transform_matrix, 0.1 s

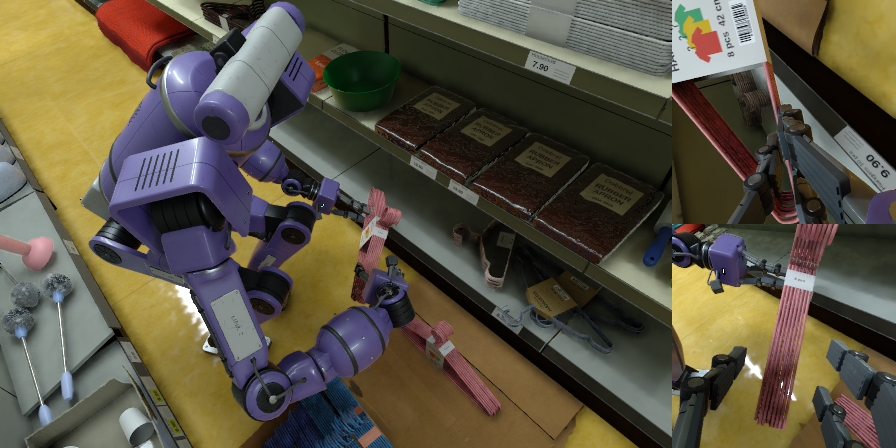R 431 67 293, -38 73 -56, 88 10 -47, 80. L 333 344 226, 88 6 -47, -47 2 -88, 4. Camera 639 -651 1340, -25 62 -74, 96 26 -11
right matrix: 0.287 0.877 -0.384 0.431 0.674 0.100 0.732 0.067 0.681 -0.469 -0.563 0.293; gripper: 0.080
left matrix: 0.045 -0.469 0.882 0.333 -0.998 0.021 0.063 0.344 -0.048 -0.883 -0.467 0.226; gripper: 0.004

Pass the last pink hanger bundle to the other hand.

right matrix: 0.286 0.878 -0.384 0.431 0.674 0.100 0.732 0.067 0.682 -0.468 -0.563 0.293
left matrix: 0.046 -0.461 0.886 0.334 -0.998 0.006 0.055 0.344 -0.031 -0.888 -0.460 0.227; gripper: 0.000
